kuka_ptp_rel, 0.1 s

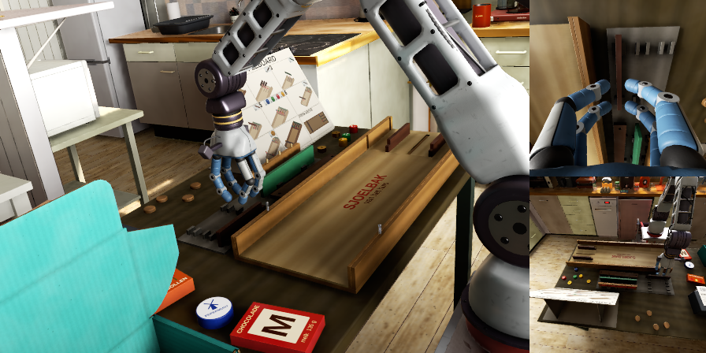R joints 7 30 98 -1 53 -6, 860 -68 93, -1 -1 -100, 100 -1 -1, 20, tips 19 -18 146, 18 18 147, -18 18 146, -18 -18 146. Torso joints 362. Base. Camera 223 691 543, 55 -74 -39, -82 -55 -12

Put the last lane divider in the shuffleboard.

PTP_REL {A1 -0.08, A2 0.20, A3 0.06, A4 -0.01, A5 -0.26, A6 0.09}
GRIP(20.0)
